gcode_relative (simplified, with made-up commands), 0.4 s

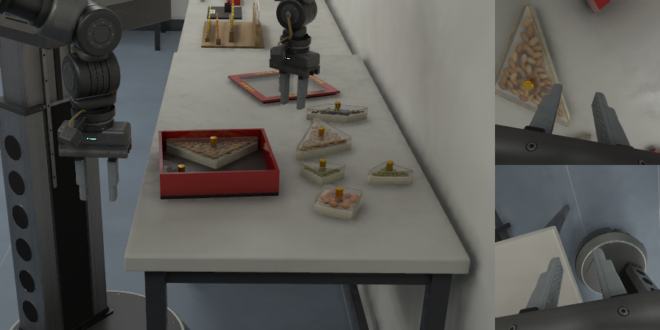R 425 -324 111, 0 0 -100, -81 -59 0, 38. L 379 312 97, 0 0 -100, -100 8 0, 38. Base. Camera 1353 -1123 691, -56 73 -40, 79 62 2

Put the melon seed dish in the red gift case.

T2 G91 G1 X2.7 Y99.5 Z-0.1 A0.2 B-0.1 C16.3 S37.8
